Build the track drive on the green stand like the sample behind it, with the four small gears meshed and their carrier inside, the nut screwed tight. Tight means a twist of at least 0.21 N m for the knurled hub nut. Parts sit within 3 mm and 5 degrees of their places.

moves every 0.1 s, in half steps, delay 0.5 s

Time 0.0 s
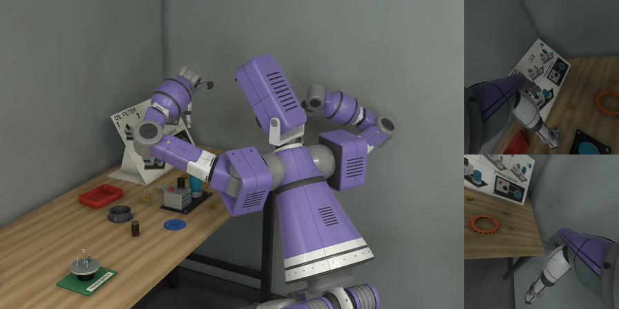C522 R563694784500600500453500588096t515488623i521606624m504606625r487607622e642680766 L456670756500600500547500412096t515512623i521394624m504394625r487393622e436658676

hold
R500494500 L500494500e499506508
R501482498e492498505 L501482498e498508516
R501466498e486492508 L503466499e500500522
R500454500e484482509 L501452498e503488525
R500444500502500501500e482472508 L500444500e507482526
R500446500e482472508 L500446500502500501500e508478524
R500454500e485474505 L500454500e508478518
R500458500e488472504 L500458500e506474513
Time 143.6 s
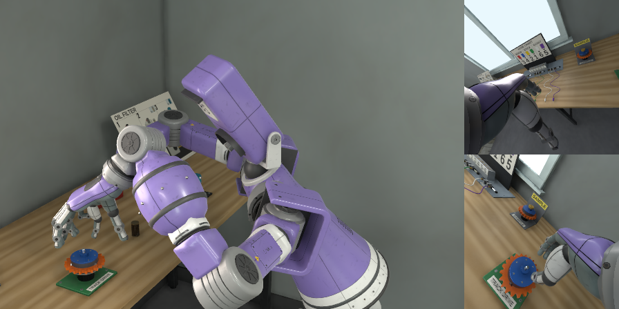C522 R401701604495600501401495514041t516520624i524576626m506576626r490541562e458646670 L436644494500600500600500508096t515512623i521394624m504394625r487393622e503645459

R516500611501492498500
R517500612499492497500
R518500610498492499500
R516500611500492500500
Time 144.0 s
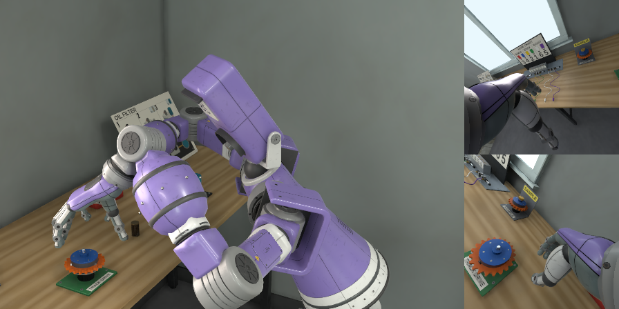C522 R405701627497600501400497508042t515519624i524575626m506575625r490540565e474649688 L436644495500600500600500508096t515512623i521394624m504394625r487393622e503645459

R516500611501492498500
R516500611501492498500
R517500613500492500500
R518500610500494500500
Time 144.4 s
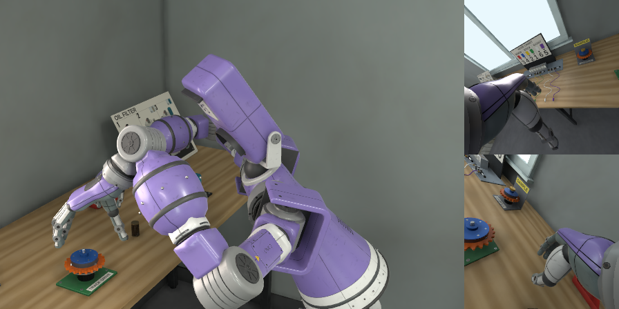C522 R409701650498600500400498502042t515519624i524575626m506575625r490540566e492653699 L436644495500600500600500508096t515512623i521394624m504394625r487393622e503645459

R517500612501494498500
R516500609501492498500
R516500611503492499500e517508500
R517500613503492499500e509508499
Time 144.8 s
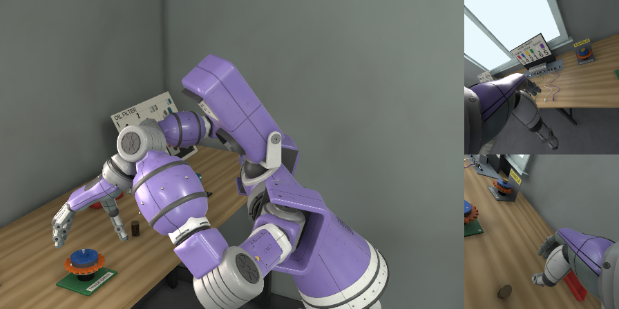C522 R413701673498600500400498497042t515519624i524575626m506575625r490540566e507657704 L436644495500600500600500508096t515512623i521394624m504394625r487393622e503645459

R517502612501492498500
R517500612500492500500
R517506607500492500500
R514524593503492499500
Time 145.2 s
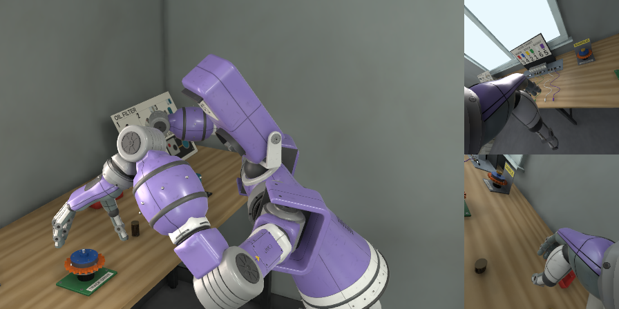C522 R416701695499600499400499491042t515519624i524575626m506575625r490540566e514658705 L436644495500600500600500508096t515512623i521394624m504394625r487393622e503645459

R509550572503492499500
R506574541503494499500
R502584516
R501576503502498501500
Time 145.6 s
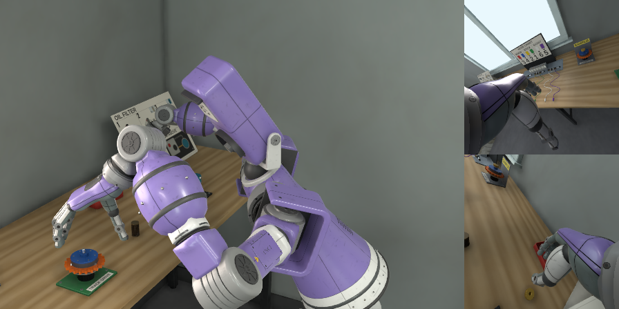C522 R420701718499600499401499486042t515519624i524575626m506575625r490540566e514659705 L437644495500600500600500508096t515512623i521394624m504394625r487393622e503645459

R502558501500498500500
R500532500500498500500
R500514500
R500502500
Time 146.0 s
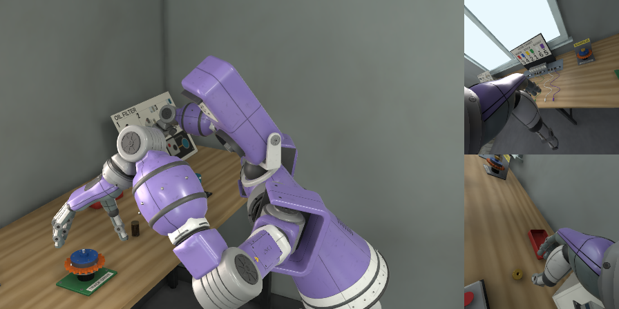C522 R422710733500600499402500480042t515519624i524575626m506575625r490540566e509659704 L436644495500600500600500508096t515512623i521394624m504394625r487393622e503645459

hold
R501500498
R502510490
R503524480
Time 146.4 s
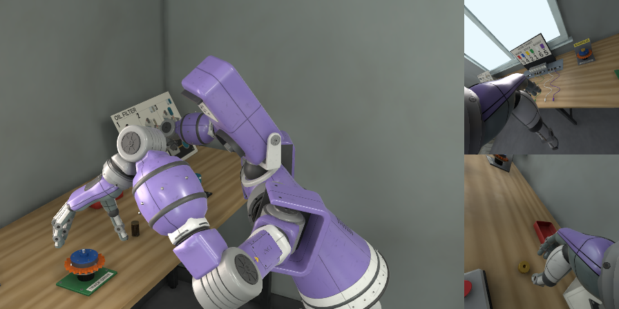C522 R423722734500600499402500479042t515519624i524575626m506575625r490540566e507660704 L436644495500600500600500508096t515512623i521394624m504394625r487393622e503645459

R505534476
R506536479
R503536486
R502534494
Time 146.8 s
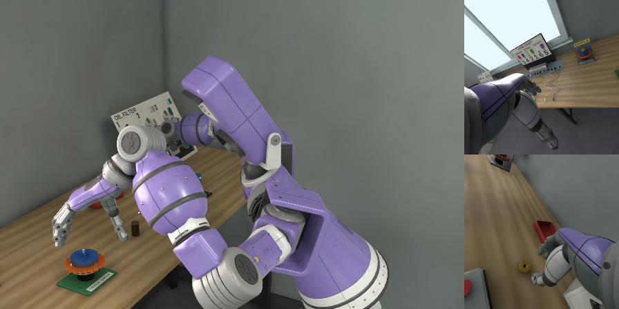C522 R423722733500600500402500479042t515519624i524575626m506575625r490540566e507660704 L436644495500600500600500508096t515512623i521394624m504394625r487393622e503645459

R500528500
R500520500
R500510500
R500504500
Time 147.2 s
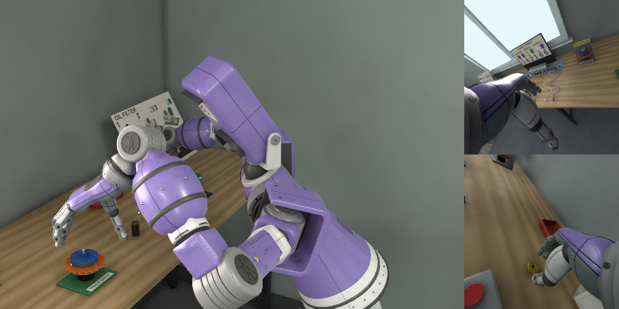C522 R423728729500600500402500479042t515519624i524575626m506575625r490540566e509661704 L436644495500600500600500508096t515512623i521394624m504394625r487393622e503645459

hold
hold
Rt500503500i500497500m500498500
Rt500505500i500494500m500495500
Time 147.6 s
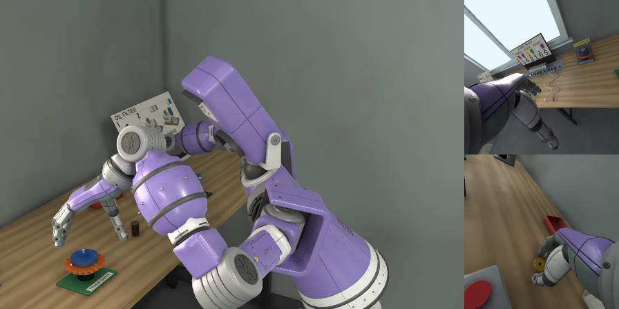C522 R424734729500600500402500479042t515519624i524575626m506575625r490540566e508661704 L436644495500600500600500508096t515512623i521394624m504394625r487393622e503645459

Rt500505500
Rt500504500i500494500m500495500
Rt500504500i500494500m500495500
Rt500504500i500494500
Rt500504500i500494500m500495500
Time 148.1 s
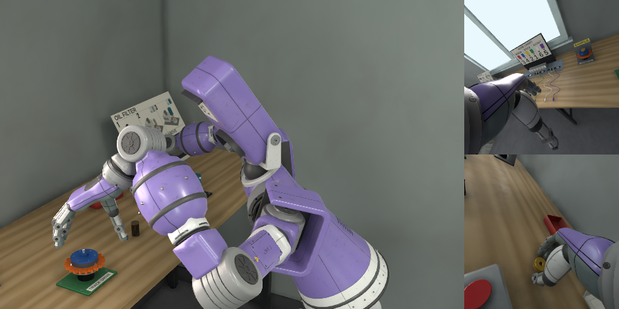C522 R424735729500600500402500479039t515520624i524574626m506574625r490540566e507662704 L436644495500600500600500508096t515512623i521394624m504394625r487393622e503645459

Rt500504500i500496500m500495500
Rt500499500i500499499m500495500
Rt500506498i499496498m500499499
Rt501515496i499492498m500496498r500500498
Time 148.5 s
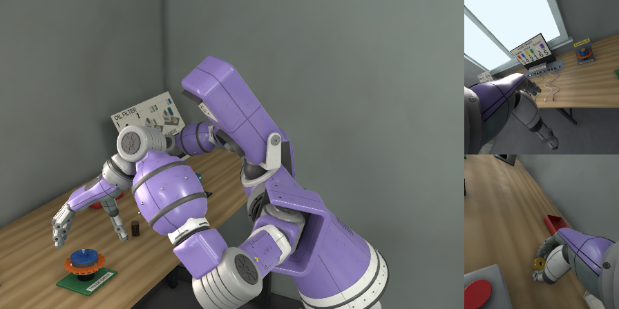C522 R424735729500600500402500479027t515525624i524566626m506568625r490540566e507662704 L436644495500600500600500508096t515512623i521394624m504394625r487393622e503645459

Rt502523493i498489497m500493496r500500497
R500496500t503522493i498489497m500491496
R500482500500498500500i498488496r500500497
R500460500500496500500r500500497
R500432500500492500500
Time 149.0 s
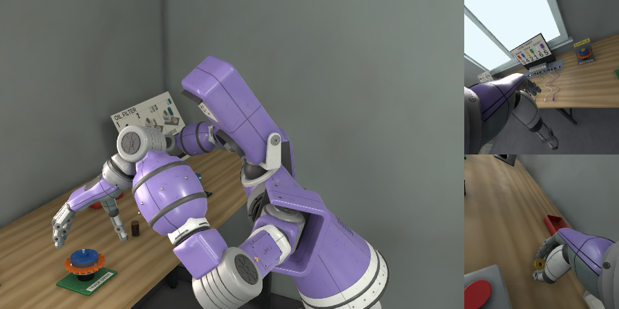C522 R424734729500600500402500479023t515525625i524563625m506564626r490540566e507662704 L436644495500600500600500508096t515512623i521394624m504394625r487393622e503645459

R500410500500486500500r500501497
R498396499500482500500
R499392497500480500500
R495404479501478498500r500501497
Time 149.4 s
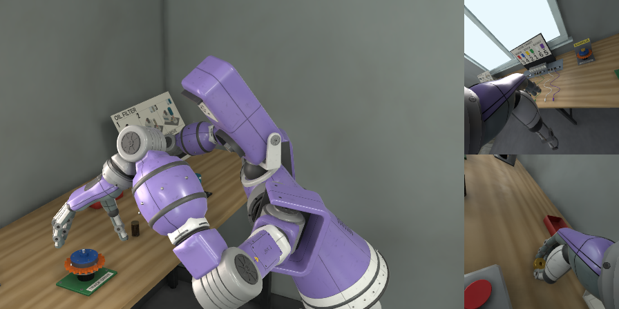C522 R424733729500600500402500478020t515528624i524563626m506564625r490540563e508661704 L436644495500600500600500508096t515512623i521394624m504394625r487393622e503645459

R492420454501474498500
R485454422500472500500
R482482401500472500500
R481498392498474499500
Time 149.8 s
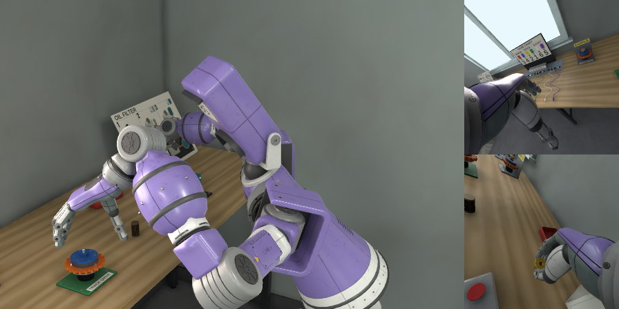C522 R424716729500600500405500470020t515528624i525563626m506564625r490541559e510659704 L436644495500600500600500508096t515512623i521394624m504394625r487393622e503645459

R480502390498474499500
R480502390498472499500
R480500390498472499500
R481498392498472499500
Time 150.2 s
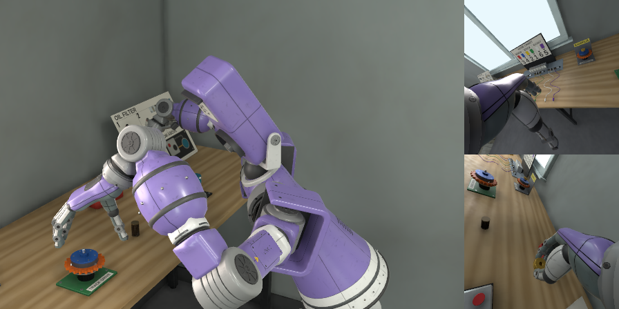C522 R422700720500600501411500454020t515528624i525563626m506564625r490542556e509658704 L436644495500600500600500508096t515512623i521394624m504394625r487393622e503645459

R481500388500472500500e465492491 Le502500501
R481500388500472500500e459492489
R481498392497472501500e454492487
R482502390498472499500e450496481
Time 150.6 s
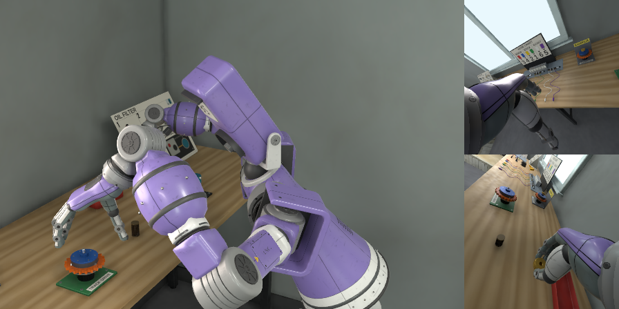C522 R418700697500600501422501438020t515528624i525563626m506564625r490542556e507658704 L436644495500600500600500508096t515512623i521394624m504394625r487393622e503645459

R482498390500472500500e445494477
R482500390500474500500e442494473
R482500390497474501500e437492468
R480500390497472501500t504521494m499490496r500501500
